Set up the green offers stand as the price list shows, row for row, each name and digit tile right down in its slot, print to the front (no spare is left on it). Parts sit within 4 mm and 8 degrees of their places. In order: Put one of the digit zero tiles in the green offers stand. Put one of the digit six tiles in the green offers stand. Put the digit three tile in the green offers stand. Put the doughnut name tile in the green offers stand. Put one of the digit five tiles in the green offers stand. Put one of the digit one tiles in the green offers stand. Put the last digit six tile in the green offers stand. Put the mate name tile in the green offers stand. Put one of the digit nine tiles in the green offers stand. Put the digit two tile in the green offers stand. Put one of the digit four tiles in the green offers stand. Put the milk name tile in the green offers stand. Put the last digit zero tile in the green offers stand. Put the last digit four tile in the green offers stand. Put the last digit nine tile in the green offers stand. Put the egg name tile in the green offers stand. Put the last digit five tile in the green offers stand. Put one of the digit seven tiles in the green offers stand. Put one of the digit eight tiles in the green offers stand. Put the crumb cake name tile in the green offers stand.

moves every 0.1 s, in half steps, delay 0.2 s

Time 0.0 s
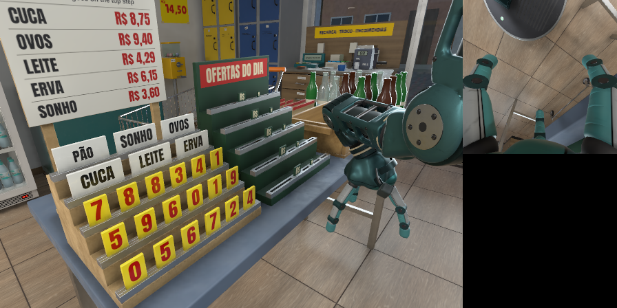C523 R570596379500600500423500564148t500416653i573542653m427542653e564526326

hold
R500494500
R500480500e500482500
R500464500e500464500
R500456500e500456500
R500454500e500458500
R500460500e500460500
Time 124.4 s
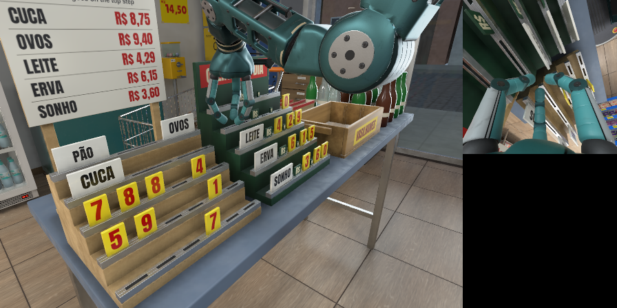C523 R497542402496600505477504403021t500482652i516509653m484509652e541506341

R442520426
R453520438500500500500
R465520453
R479520472
R489516487
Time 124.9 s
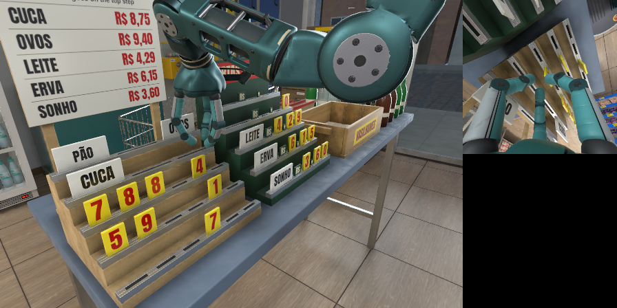C523 R482548383495600505477504403021t500482652i516509653m484509652e537507332

R497508497
R500502500
hold
hold
R500512500
R500526500
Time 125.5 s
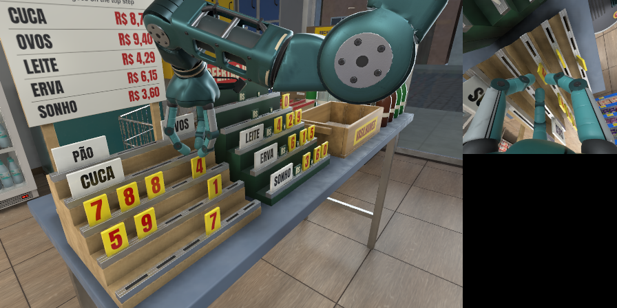C523 R480550380495600505477504403021t500482652i516509653m484509652e536507331

R502532499
R500530500t500502500i497498500m502499500
R500522500t500503499i496497498m504498498
R500512500t500513494i483490490m516491491
Rt500502500i498499500m502499500
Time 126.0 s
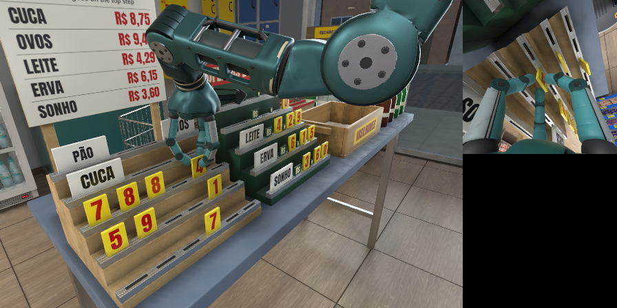C523 R480557380495600505477504403020t500482652i516509653m484509652e537507331

Rt500508496i489494494m510494495
Rt500515491i478487484m519489486
Rt500525482i467481470m531482472
R498498501t500523484i467481470
R498490501
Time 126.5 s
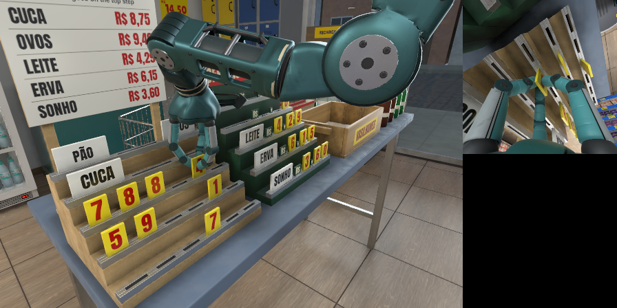C523 R480558379495600505477504403003t500491649i511506650m493504649e537508330

R498480501t500520486
R501460502
R502444506
R516438520
R530438540
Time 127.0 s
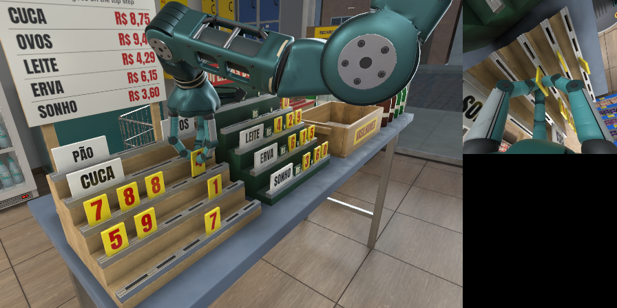C523 R480553380495600505477504403000t500494647i511506650m494503647e537507331

R543450559
R553464572
R557472579
R558476581
R558480581
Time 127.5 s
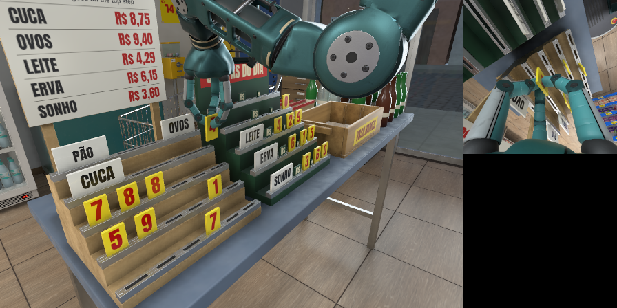C523 R489539392495600505477503403000t500494647i510506650m494503647e537506337

R557480579500500500500
R559480578
R560480580
R558478581
R558478581
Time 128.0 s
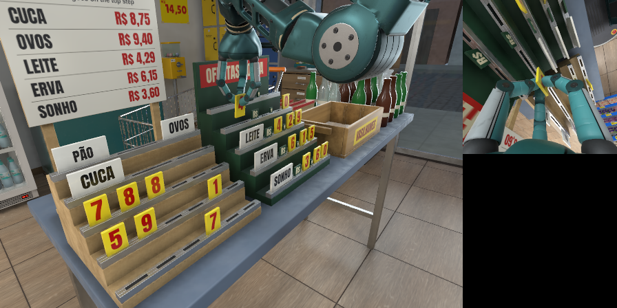C523 R504533414495600504477503403000t500494647i511506650m494503647e541504348

R559480578
R557480579
R553482574
R551486568
R543494557
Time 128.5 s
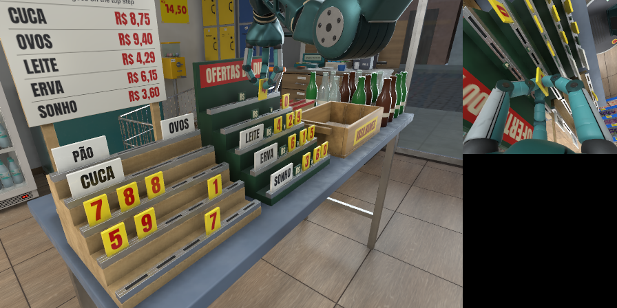C523 R521527437495600504477503403000t500494647i511506650m494503647e544497362

R531500544
R518506525
R509508512
hold
hold
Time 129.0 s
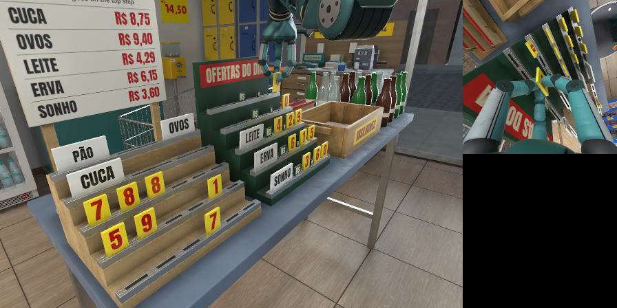C523 R531526451495600504477503403000t500494647i511506650m494503647e548491372

hold
R500516500497500497500
R500530500493502494500
R498538501495502493500
R498542501496502495500
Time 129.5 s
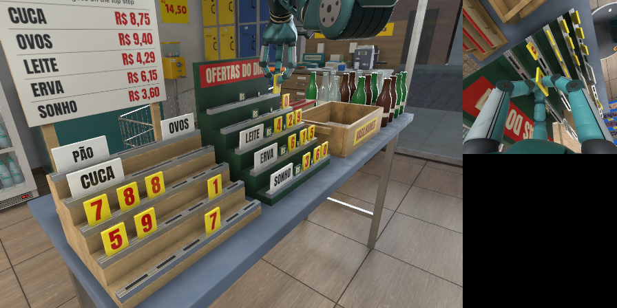C523 R531528451496600503477502403000t500494647i511506650m494503647e548491372

R498538501
R500528500
R501520497
R500514500
R500512500
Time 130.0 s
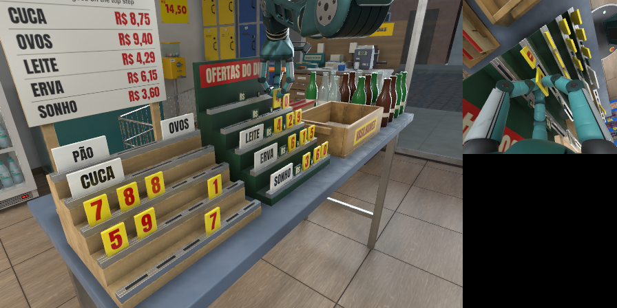C523 R531538451499600500476500403000t500494647i511506650m494503647e547490372

R500510500
R500506500
R500502500
hold
hold
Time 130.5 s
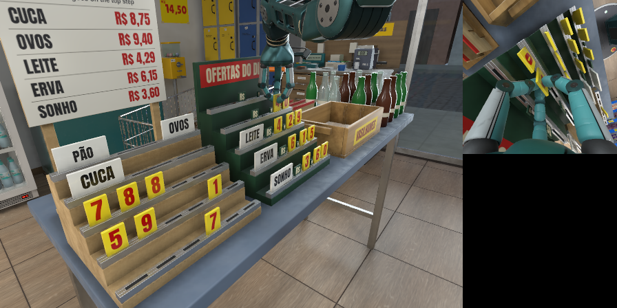C523 R531541451499600500476500403000t500494647i511506650m494503647e547491372

R500506500
R500510500t500519486m526485476
R500508500t500513491i474485480m519489484
R500504500t500499500i491495495m504498498
Rt500489505i504502502m491505505
Rt500488505i505503502m489506505
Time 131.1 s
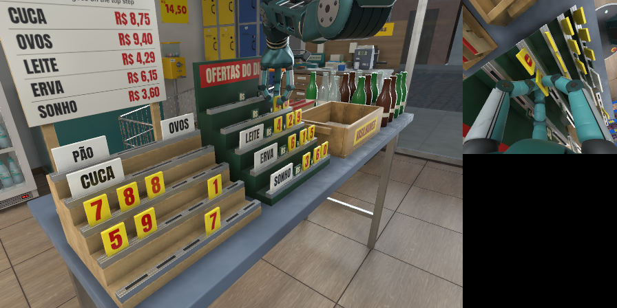C523 R531543451499600500476500403000t500494647i511506650m494503647e547491372

Rt500488505i506503502m488507505
Rt500495502m493504503
Rt500499500i501501501m498501501
R499498498t500502499m501499499
R499488498m502499499
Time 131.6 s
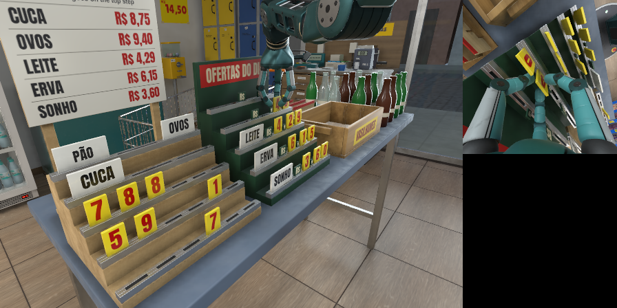C523 R531543451499600500476500403023t500480653i516509652m483510653e547491372

R499478498
R497464497
R492454490
R480466469
R465486447
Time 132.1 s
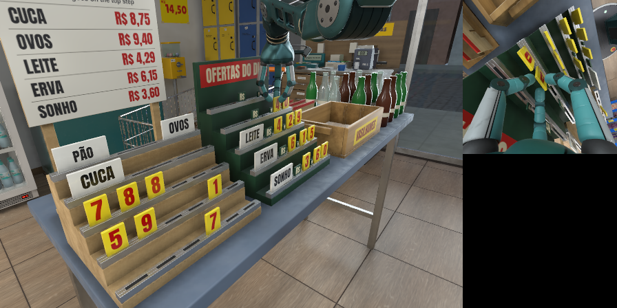C523 R531538451499600500476500403020t500482652i516509653m484509652e547491372

R453502426
R445510416
R444518412500500500500
R442520415
R442520415
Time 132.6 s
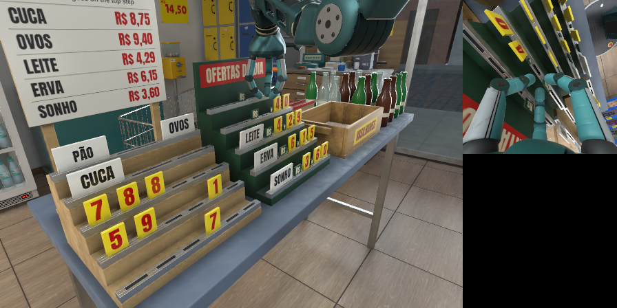C523 R521535435499600501476500403020t500482652i516509653m484509652e544498361

R444518414501498502500
R444518414
R444520414501500502500
R444520414501500502500
R442518415
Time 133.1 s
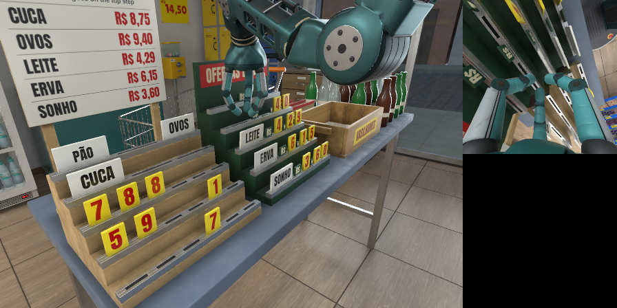C523 R505540411498600502477502403020t500482652i516509653m484509652e542505345

R442518415499500503500
R444520414501500504500
R444520414
R444518414501498502500
R444518414
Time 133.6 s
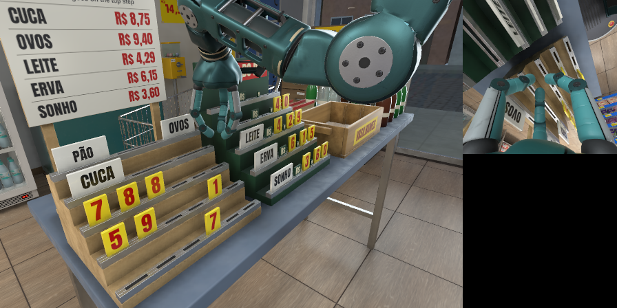C523 R490545387496600504476503403020t500482652i516509653m484509652e540508333

R444520414
R442520415499500503500
R443518417
R446518420
R451520426
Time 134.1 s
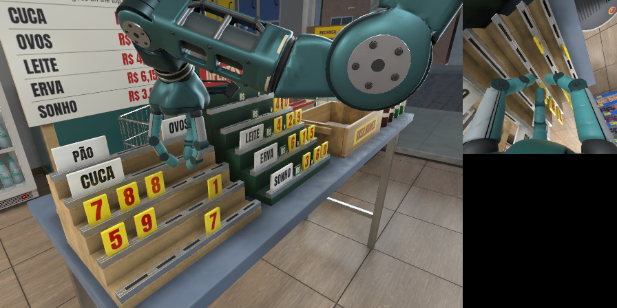C523 R474551363495600505477504403020t500482652i516509653m484509652e535507325

R460520440
R471520456
R484520474
R493516488
R496508495
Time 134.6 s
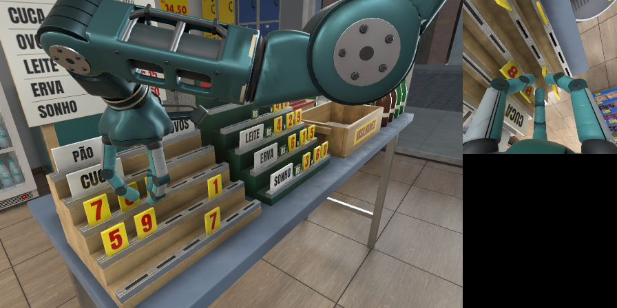C523 R462556345495600505477504403020t500482652i516509653m484509652e527504320

hold
hold
hold
R500514500
R500526500
R502530499
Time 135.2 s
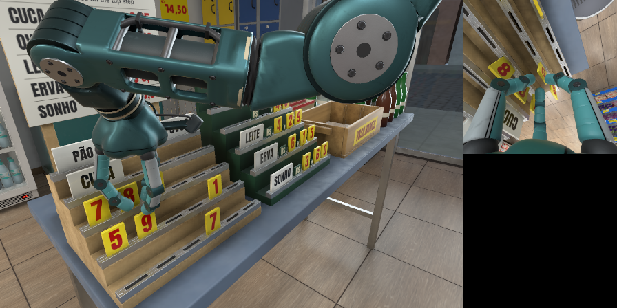C523 R461558343495600505477503403020t500482652i516509653m484509652e526504319

R500530500t500502500i497498499m502499500
R500522500t500503499i495497498m504497498
R500510500t500513494i482490490m517490490
Rt500501500i499499500m501499500
Rt500508497i489494494m510494495
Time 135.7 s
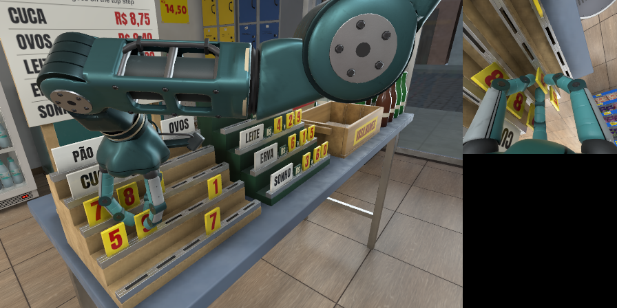C523 R461565343495600505477503403018t500483652i515509653m485509652e526504319

Rt500515492i478488485m519489487
Rt500525482i467481470m531482472
Rt500523483i466481469m529483472
R499490503t500522484i465480468m529483473
R499478503i465480469
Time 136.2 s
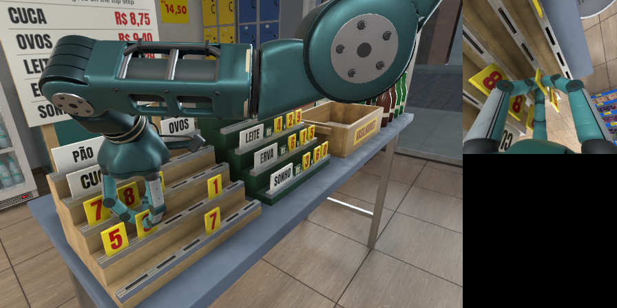C523 R461566343495600504477503403001t500493648i511506650m494503648e526504319

R501458502
R502442506
R515436524
R528438547
R542450566
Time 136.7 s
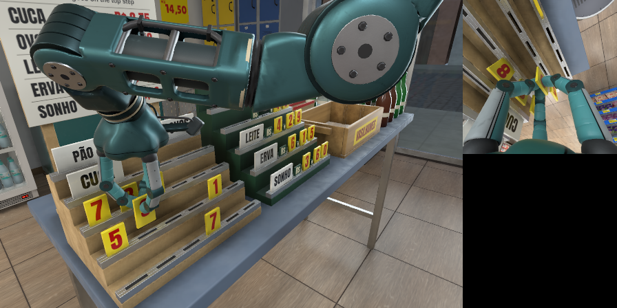C523 R462557344494600505477503403000t500494647i511506650m494503648e527504319

R551462579
R553470585
R554476587
R553478585
R553478585
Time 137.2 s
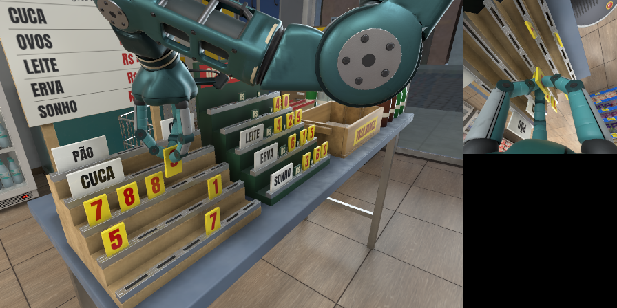C523 R473544362494600504477503403000t500494647i511506650m494503648e533507326

R553478585
R554476587
R554476587
R554476587
R553476585501500497500
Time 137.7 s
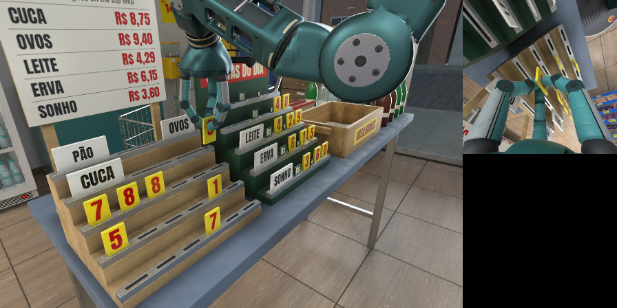C523 R487538386495600504477503403000t500494647i511506650m494503648e538507334

R551476585
R553478585
R554476587
R554476587
R553478585
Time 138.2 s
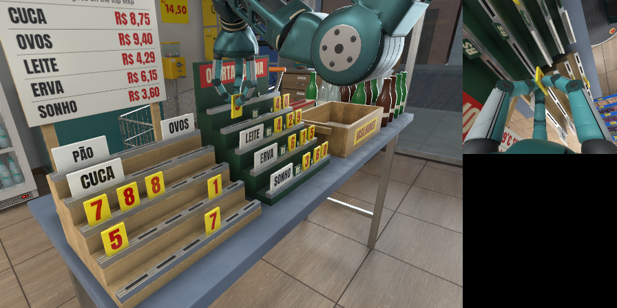C523 R502532410495600504477503403000t500494647i511506650m494503648e540504346

R552480581
R547482574
R538490561
R530498546
R519504529
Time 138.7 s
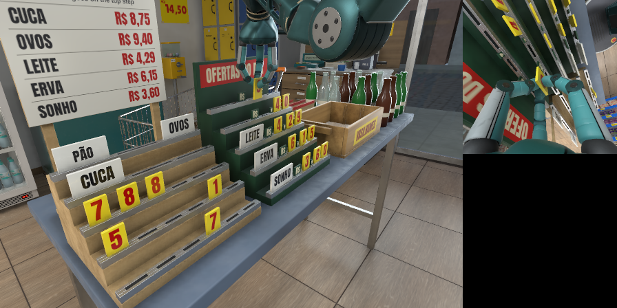C523 R516526433496600504477503403000t500494647i511506650m494503648e542498361

R509508514
R502506506
hold
hold
hold
